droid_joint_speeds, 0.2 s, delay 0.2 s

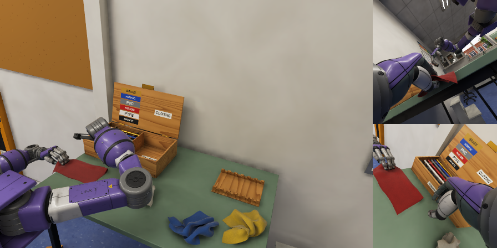R joints 126 54 -77 120 75 -74 43, 509 -122 132, -1 1 -100, 90 43 0, 30, tips 15 24 124, 21 69 125, 4 69 125, -12 70 122. L joints 62 35 -21 66 142 -87 -93, 507 146 5, 1 -91 -41, -1 41 -91, 1, tips 15 -40 123, 20 -55 125, 4 -56 124, -12 -53 122. Torso joints 330. Base. Camera -208 -775 787, 82 34 -46, 41 -91 6

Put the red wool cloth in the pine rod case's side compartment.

[0.00, 0.03, 0.01, 0.01, 0.02, 0.00, -0.02, 0.68, 0.000, 0.000, 0.000, 0.000, 0.000, 0.000, 0.000, 0.000, 0.000, 0.000, 0.000, 0.000, -0.02, 0.03, 0.02, 0.12, 0.00, 0.08, 0.07, 1.00, 0.000, 0.000, 0.000, 0.000, 0.000, 0.000, 0.000, 0.000, 0.000, 0.000, 0.000, 0.000, 0.000, 0.000, 0.000, 0.00]
